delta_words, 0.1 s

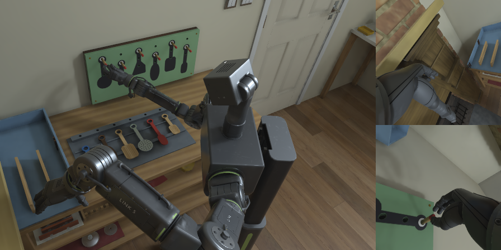R -292 976 1303, -54 -1 84, -76 -42 -50, 12, tips 13 28 104, 20 51 105, 5 54 105, -9 34 55, -18 33 50. L -231 730 417, 0 100 0, 100 0 2, 81, tips 13 10 103, 18 -89 104, 3 -90 105, -11 -90 102, -24 -88 86. Base. Camera 1276, 7 71 70, 99 -10 0

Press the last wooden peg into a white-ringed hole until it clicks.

R away 1 close 6t500503500i500497500m500495500r500500500l500500500 L right 0 B500500500
